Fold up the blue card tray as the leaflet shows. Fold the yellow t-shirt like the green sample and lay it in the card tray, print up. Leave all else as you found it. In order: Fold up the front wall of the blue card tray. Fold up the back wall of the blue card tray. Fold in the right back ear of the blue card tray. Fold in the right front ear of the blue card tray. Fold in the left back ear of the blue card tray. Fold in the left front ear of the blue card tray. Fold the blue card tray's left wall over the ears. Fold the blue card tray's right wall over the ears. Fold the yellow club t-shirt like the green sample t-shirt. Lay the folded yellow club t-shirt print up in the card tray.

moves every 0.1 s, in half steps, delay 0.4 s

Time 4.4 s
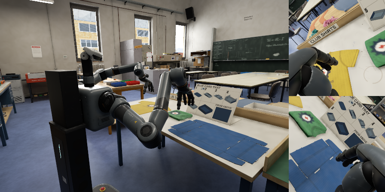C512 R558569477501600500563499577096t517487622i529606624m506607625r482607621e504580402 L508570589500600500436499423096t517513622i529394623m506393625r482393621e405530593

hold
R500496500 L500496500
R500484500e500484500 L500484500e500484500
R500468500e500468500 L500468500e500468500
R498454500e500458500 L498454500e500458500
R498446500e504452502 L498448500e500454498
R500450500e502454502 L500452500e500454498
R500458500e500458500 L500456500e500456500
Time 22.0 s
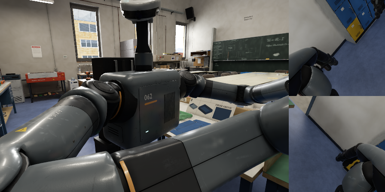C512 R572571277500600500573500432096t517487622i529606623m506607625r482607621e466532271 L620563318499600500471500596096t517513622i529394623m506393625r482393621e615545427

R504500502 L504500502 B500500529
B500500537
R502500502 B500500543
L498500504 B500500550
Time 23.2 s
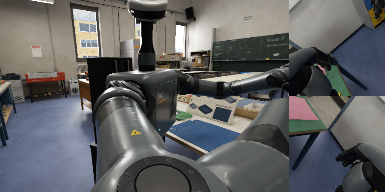C512 R605570306500600500590500456096t517487622i529606623m506607625r482607621e505532269 L639563359500600500444500583096t517513622i529394623m506393625r482393621e602545462

B500500584
B500500586
B500500586
B500500585
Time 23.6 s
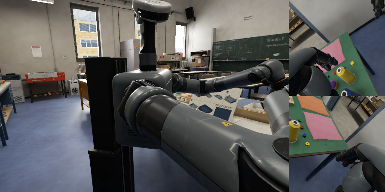C512 R623570335500600500597500478096t517487622i529606623m506607625r482607621e535532276 L644563395500600500427500568096t517513622i529394623m506393625r482393621e584545486

B500500583
B500500581
B500500578
B500500575
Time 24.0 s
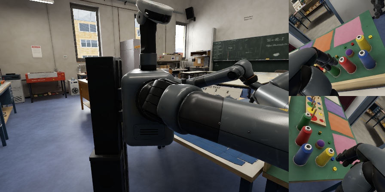C512 R635570370500600500600500503096t517487622i529606623m506607625r482607621e564532291 L640563433500600500412500547096t517513622i529394623m506393625r482393621e559545506

B500500570
B500500565
L500498498 B500500560
B500500554
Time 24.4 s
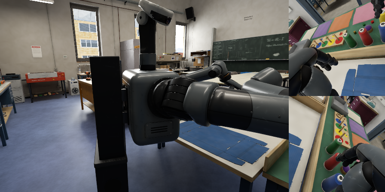C512 R637570406500600500596500527096t517487622i529606623m506607625r482607621e588532311 L627563468500600500403500525096t517513622i529394623m506393625r482393621e531545520

B500500548
R500500498 L500500498 B500500541
B500500534
L502500498 B500500527
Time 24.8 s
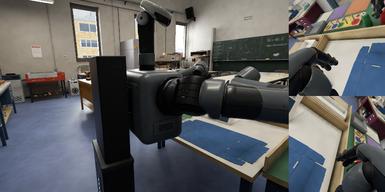C512 R633570434500600500589500545096t517487622i529606623m506607625r482607621e603532332 L611563494500600499400500505096t517513622i529394623m506393625r482393621e506545525

R502500498 B500500519
B500500511
R502500496 L502500498
hold
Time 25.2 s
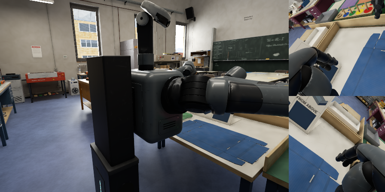C512 R627570452500600500583500556096t517487622i529606623m506607625r482607621e610532347 L598563508500600499400500492096t517513622i529394623m506393625r482393621e490545526

hold
hold
hold
hold
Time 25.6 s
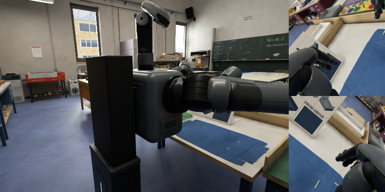C512 R625570457500600500580500559096t517487622i529606623m506607625r482607621e612532351 L594563512500600499401500489096t517513622i529394623m506393625r482393621e485545526

Rm500492500r500498500
Rm500470495r502475501
Ri500499500m500447475r505446485
Rm500449455r504441460
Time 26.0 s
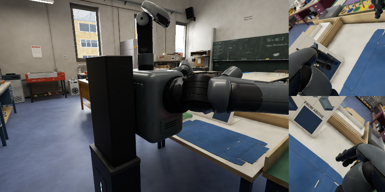C512 R625570457500600500580500559096t517487622i529606623m506607625r482607621e612532351 L594563512500600500401500489096t517513622i529394623m506393625r482393621e485545526

Rm500470458r502462447
Rr501486465
hold
Rm500499498r500500495
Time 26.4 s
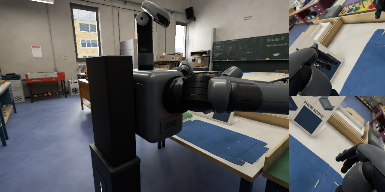C512 R625570457500600500580500559086t517487622i529606624m506574618r485578620e612532351 L594563512500600500401500489096t517513622i529394623m506393625r482393621e486545526

R496504500t500503501i499492502 L500504500t500497501i500503501m500503500r500503500
R483518494t500508502i499486502m500500499 L502522496500504500500t500492502i499508501m500509500r501509500
R470534487t500512501i499485498 L505538491500506500500t500489501i499511501m500512500r501512500
R466542483t500510501i499489495 L507546487500508500500t500489501i499512500m500512500r501512500
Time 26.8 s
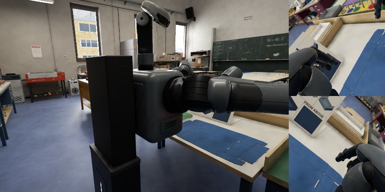C512 R625570457500600500580500559071t517487622i529605624m506544577r487540571e612532351 L594563512500600500401500489096t517513622i529394623m506393625r482393621e486545526

R466544483t500510497i499490488 L509546487500508500500t500496500i500501500m500500501r500506500
R466542483t500511491i499489486 L509546487500508500500t500488501i500506501m500503500r500505500
R466542483500502500500t500512486i499489490 L509546489500508500500t500498500i500503500m500503500r500502500
R464542484t500511487i499490496 L507546489500508500500t500497499m500504499r500503500
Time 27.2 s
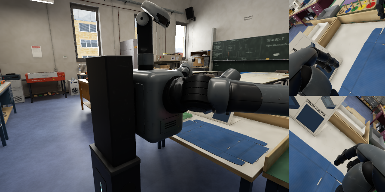C512 R622574456500600500580500559056t517495624i528591625m506544575r487540567e612534350 L594567511500600500400500491087t517505624i528402625m506401625r483402621e485547525

R464542486t500510492i500497499 L507548489500506500500i500502499m500504500
R466542485t500508497i500499499 L507546487500506498500t500486500i500506500m500504500
R466542485t500506498i499492497m500500499r500500498 L507546487500508498500t500499500i500501500m500502500
R464542484t500501499i500497500m500499500r500500499 L507546489500508500500t500502500i500499500
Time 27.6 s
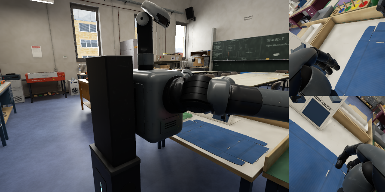C512 R615582452500600500580500559036t517508618i527578611m506544575r487540567e611538347 L596576508500600500400500496072t517496624i528408625m506406625r483409621e486551524

R464542484t500502500m500500501e493520495 L507546489500508500500
R466542485500502500500t501506499i500496499m500500499r500500499e495518494 L507546489500508500500
R466542485t500501500i500501500m500501500r500500501 L507546489500506500500
R466542485t499500500 L507546489500506500500
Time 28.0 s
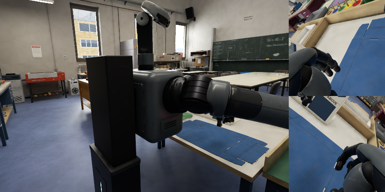C512 R607593449500600500581500559020t517520608i526571608m506544575r487540567e609543345 L598587506500600499400500502060t517489624i527414625m506411625r484411621e486555522

R466542485m500500501 L509546489500508500500
R464542484t500499501 L509546489500508500500
R464542484 L507546487500508500500
R466542485 L507546487500508500500
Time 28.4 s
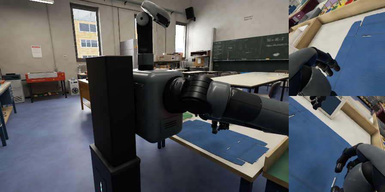C512 R599602445500600500581500558014t518525607i526566608m506544574r487540566e608548344 L599597503500600499400500508067t517495624i527412625m506411625r484411621e487559521

R468538487500502500500 L505542489500506500500
R481524492 L504524496
hold
hold
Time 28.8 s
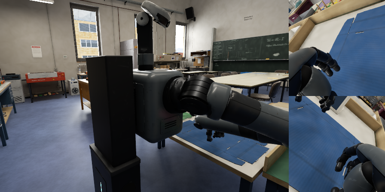C512 R592611442500600500581500558017t517523608i526569608m506544575r487540567e606554343 L601607501499600499401500514067t517495624i527412625m506411625r484411621e489563518

Ri500498501
Ri499493502
Ri499489494
Ri499488494
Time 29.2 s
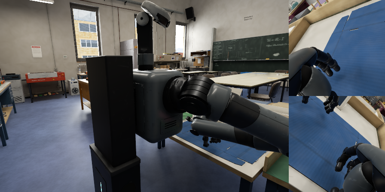C512 R588617440500600500582500558018t517523608i526569608m506544575r487540567e604558343 L602613499499600499401500516067t517495624i527412625m506411625r484411621e489565517

Ri499489493
Ri499490492
Ri499491492
Ri500491491
Ri500492491
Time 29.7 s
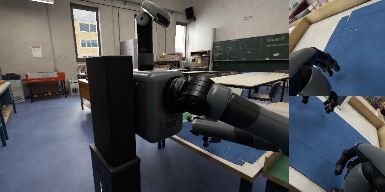C512 R588616440500600500582500558012t517523608i525559605m506544575r487540567e604558343 L602613499499600499401500516067t517495624i527412625m506411625r484411621e489565517

Ri500493491
Ri500494490
Ri500495490
Ri500496490
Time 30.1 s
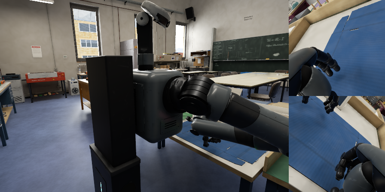C512 R588616440500600500582500558007t517523608i524548597m506544575r487540567e604558343 L602613499499600499401500516067t517495624i527412625m506411625r484411621e489565517

R500502498i500497491 L500502498
R500512500i500499493 L500514500
R500524502 L500526500
R502528502 L500532500
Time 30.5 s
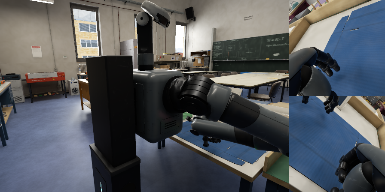C512 R588616440500600500582500558002t517522608i524538583m506544575r487540567e604558343 L602613499499600499401500516067t517495624i527412625m506411625r484411621e489565517

R502526502e498506502 L500532500
R500520500e500502502 L500522500
R500512500 L500512500
R500508500 L498508498
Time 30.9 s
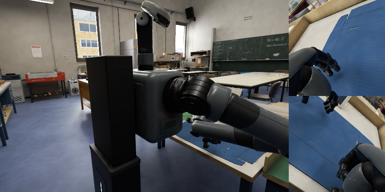C512 R588618440500600500582500558001t517522608i524536573m506544575r487540567e603559343 L602615499499600500401500516067t517495624i527412625m506411625r484411621e489566516

R500508500 L498508498
R500506500 L500510500
R500506500 L500512500500502500500
hold
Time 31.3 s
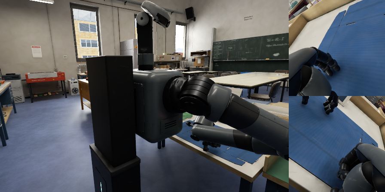C512 R588623440500600500582500558001t517522608i524536573m506544575r487540567e603560344 L602620499499600499401500516067t517495624i527412625m506411625r484411621e490568515

Li500499500
hold
Lm500499501
hold
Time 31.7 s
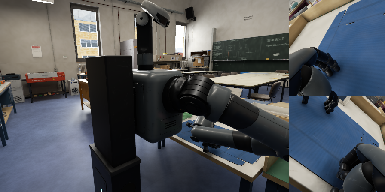C512 R588625440500600500582500558001t517522608i524536573m506544575r487540567e603561344 L602621499501600500401501517066t517495624i527412625m506412624r484411621e489569515

R502502502 Lt499501500i500498500
R504502504
R504502504
R504502504 Lm500498501
R504502504 Li500501500
R506500503
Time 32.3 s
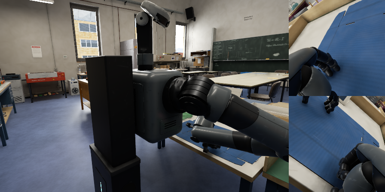C512 R588625440500600500582500558001t517522608i524536573m506544575r487540567e603561344 L603621499501600500401501517067t517495623i527411625m506412624r484411621e489569515

R507500505 Lm500497501
R507500505
R506500503
R506500503
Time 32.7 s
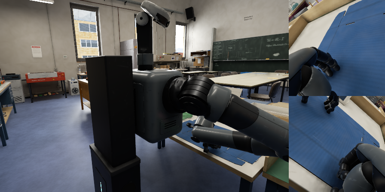C512 R589626441500600500582500558001t517522608i524536573m506544575r487540567e603561344 L603621499501600500401501517068t517496624i527411625m506412624r484411621e489569515

R507500505 Lm500496501
R505500506
R506500503
R506500503
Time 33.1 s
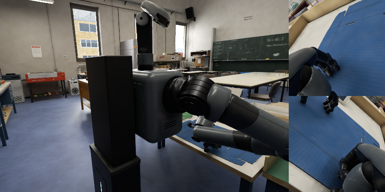C512 R590626442500600500582500558001t517522608i524536573m506544575r487540567e603561345 L603621499501600500401501517067t517496624i527411625m506412624r484411621e489569515

hold
Lm500496501
hold
Lm500495501
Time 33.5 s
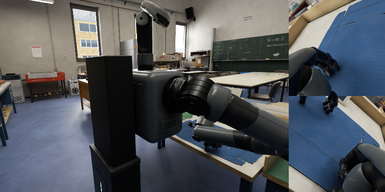C512 R591625443500600500582500558001t517522608i524536573m506544575r487540567e603561345 L602621499501600500401501517067t517495624i527411625m506412624r484411621e489569515

hold
R496502498
R491500495
R489500491
R491500491 Lt500500501
R493504495
R498506500 Lt501500500
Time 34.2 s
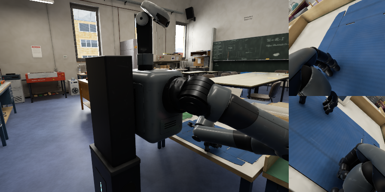C512 R591625442500600500582500558001t517522608i524536573m506544575r487540567e603561345 L602621499501600500401501517068t516495623i527411625m506412624r484411621e489569515

R502508502 Lt501502500i500501500m500497501
R502508502 Lt500496500i500504500m500501500
Lt500490500i500506500m500503500
Lt500488500i500506500
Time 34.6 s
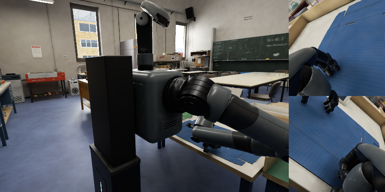C512 R589626441500600500582500558001t517522608i524536573m506544575r487540567e602561344 L602621499501600500401501517067t516495624i527411625m506411625r484411621e489569515

Lt500490500i500503500
Lt501495500i500500501m500501500
Lt501498500i500498500
L498512500t501500500
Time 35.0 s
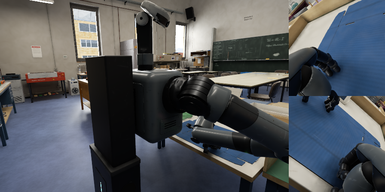C512 R589627441500600500582500558001t517523608i524536573m506544575r487540567e602562344 L602621499501600500401501517063t517493624i527415625m506412624r484411621e489569515

Lt500502500i500497500m500499500
Lt500503500
R502504502 Lt500504500i500497500
hold
Li500496500
hold
Lt500504500
R502506502
R502508502 Lm500499500
Lt500504500
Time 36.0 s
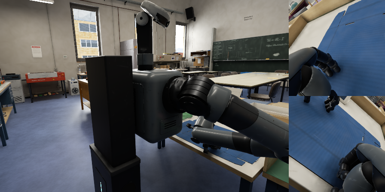C512 R589627441500600500581500558001t517522607i524536573m506544575r487540567e602562344 L602621499500600500401501517061t516490624i527414625m506412624r484411621e490568515

hold
R502508500500500500500
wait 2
R504506504
R506506503
R508506503
R508506503
R509506505
R509506505
R509506505
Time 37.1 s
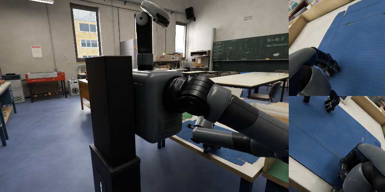C512 R589627441500600500581500558001t517523607i524536573m506544575r487540567e602562344 L602621499501600500401501517062t516491624i527414625m506412624r484411621e489568515

R509506505t500501500
hold
hold
hold
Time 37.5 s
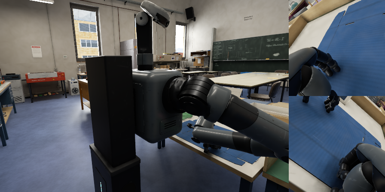C512 R590627442500600500581500558001t517522607i524536573m506544575r487540567e602562344 L602621499501600500401501517062t516491624i527414625m506412624r484411621e489568515

R508506503
R509506505
R509502505e505494506
R506500503498500502500
